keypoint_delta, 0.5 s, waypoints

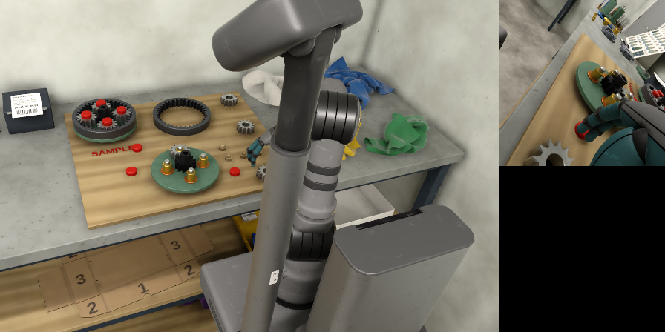R 122 750 942, 0 100 0, -99 0 -14, 66, tips 12 0 105, 20 78 105, 5 79 105. Base. Camera 814, 6 63 77, 100 -10 0

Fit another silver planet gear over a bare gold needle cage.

R500536500504499501495499500t500500500i500500500m500500500 B500500500
